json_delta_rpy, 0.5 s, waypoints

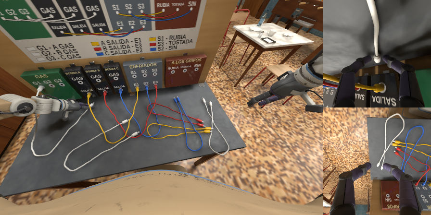R 344 -366 241, 20 3 -98, -17 99 0, 27, tips 0 -22 146, 0 22 146. L 503 458 15, 57 -23 -79, 37 93 0, 26, tips 0 22 146, 0 -21 146. Base. Head 0 54. Camera 91 0 567, 58 0 -81, 0 -100 0

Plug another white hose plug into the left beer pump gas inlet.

{"right": {"position": {"x": 0.2, "y": 0.1, "z": -0.1}, "rotation": {"roll": 0.0, "pitch": 0.1, "yaw": 0.0}, "grip": 0.22, "thumb": {"thumb_x": 0.0, "thumb_y": -0.2, "thumb_z": 0.1}, "index": {"index_x": 0.0, "index_y": 0.3, "index_z": -0.4}}, "left": {"position": {"x": -1.4, "y": 0.4, "z": -2.7}, "rotation": {"roll": 0.0, "pitch": 0.1, "yaw": 0.0}, "grip": 0.14, "thumb": {"thumb_x": 0.0, "thumb_y": -4.2, "thumb_z": -0.1}, "index": {"index_x": 0.0, "index_y": 3.9, "index_z": -0.2}}, "base": {"forward": 0.1, "left": 0.0, "turn_left": 0.0}, "head": {"pan": -0.1, "tilt": -0.1}}
